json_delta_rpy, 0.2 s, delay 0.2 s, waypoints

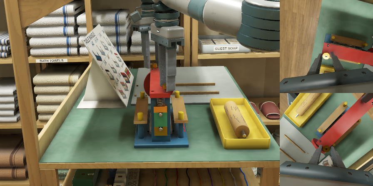R 735 -111 190, -1 0 -100, 77 64 -1, 38. L 677 136 189, 0 0 -100, 41 -91 0, 39. Base. Camera 639 1187 504, 11 -95 -31, -99 -10 -4

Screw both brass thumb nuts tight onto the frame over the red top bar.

{"right": {"position": {"x": -0.1, "y": -0.2, "z": 0.1}, "rotation": {"roll": 0.0, "pitch": -0.4, "yaw": 55.7}}, "left": {"position": {"x": 0.3, "y": 0.4, "z": 0.2}, "rotation": {"roll": -0.1, "pitch": 0.2, "yaw": 56.2}}, "base": {"forward": 0.1, "left": -0.5, "turn_left": 0.0}}
